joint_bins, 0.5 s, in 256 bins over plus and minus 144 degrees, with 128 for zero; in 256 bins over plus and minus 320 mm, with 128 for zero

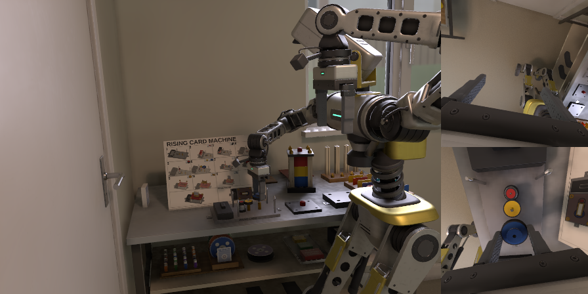R joints 20 75 -41 131 -114 84 41, 293 -302 832, 0 0 -100, 15 -99 0, 50. L joints 7 121 29 120 -45 101 -139, 269 301 1179, 0 0 -100, 0 -100 0, 110. Torso joints 403. Base. Camera 611 1041 1293, -13 -97 -19, -99 14 -6

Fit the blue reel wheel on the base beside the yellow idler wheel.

127 127 127 127 125 127 128 92 128 128 128 128 128 128 128 255 128 128 128 128
